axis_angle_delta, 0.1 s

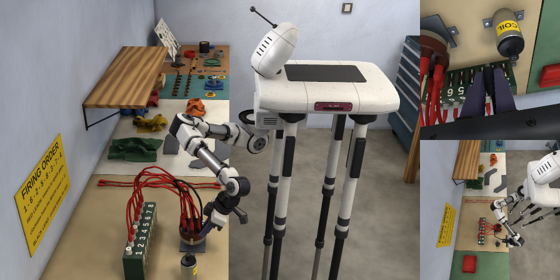R 425 479 192, 50 0 -86, -2 100 -2, 13. Base. Camera 344 1630 1202, 4 -87 -49, -100 -5 0

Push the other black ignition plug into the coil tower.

position: 3.1 3.4 -0.6; rotation: 0.03 -0.70 -0.72 8.8; gripper: 0.0
